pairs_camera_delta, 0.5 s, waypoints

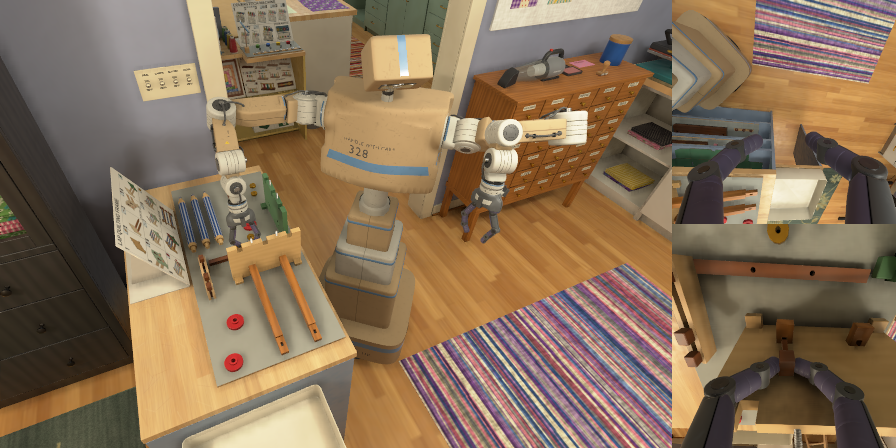R -299 78 1341, 6 85 53, 91 -27 32, 9, tips 0 -10 145, 0 15 146. L 413 28 1177, -8 83 56, 59 49 -64, 44, tips 0 30 146, 0 -30 146. Base. Camera 1116, 3 -73 -69

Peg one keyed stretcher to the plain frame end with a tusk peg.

R: position x=-1 y=+10 z=+4 rotation rx=+0.8 ry=+0.8 rz=-0.8 grip=-9 thumb thumb_x=+0 thumb_y=+26 thumb_z=-16 index index_x=+0 index_y=-40 index_z=-26 | L: position x=+0 y=+0 z=+0 thumb thumb_x=+0 thumb_y=+0 thumb_z=+0 index index_x=+0 index_y=+0 index_z=+0 | base forward=+0 left=+0 turn_left=+0.0
